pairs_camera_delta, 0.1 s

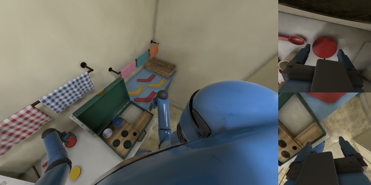R 141 131 823, -8 50 86, 87 -38 31, 94. L -605 423 801, 0 63 78, 58 -63 51, 94. Base. Head -29 51. Camera 925, 0 -63 -78

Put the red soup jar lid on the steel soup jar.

R: position x=+0 y=+0 z=+0 | L: position x=+0 y=+3 z=+4 rotation rx=+0.1 ry=-0.1 rz=+0.1 | base forward=+0 left=+0 turn_left=+0.0
